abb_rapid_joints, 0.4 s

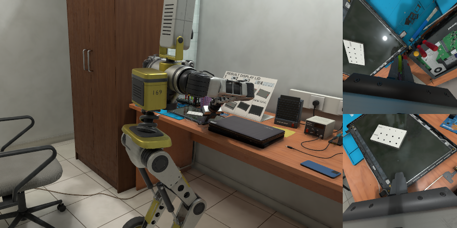R joints 81 -2 -111 76 -99 29 6, 427 200 772, 13 63 -77, 98 -21 -1, 0. L joints 90 65 -95 63 -86 77 -46, 510 505 865, 15 -3 -99, 69 72 8, 10. Torso joints 342. Base. Camera -632 -1185 1320, 48 83 -29, 87 -49 4
T_ROB_R: MoveAbsJ [80.6,-2.3,-110.6,76.5,-98.6,28.6,6.5], vmax, fine, tool0;
T_ROB_R: g_MoveTo 0.0;
T_ROB_L: MoveAbsJ [89.5,65.2,-94.6,63.5,-85.6,76.8,-46.2], vmax, fine, tool0;
T_ROB_L: g_MoveTo 10.2;
Set_torso [342.0];
Set_base [0.0,0.0,0.0];

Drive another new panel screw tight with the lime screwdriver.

T_ROB_R: MoveAbsJ [80.5,-2.5,-110.7,76.1,-98.3,28.9,6.2], vmax, fine, tool0;
T_ROB_L: MoveAbsJ [88.6,64.9,-93.5,62.8,-86.3,77.1,-102.6], vmax, fine, tool0;
T_ROB_L: g_MoveTo 0.2;
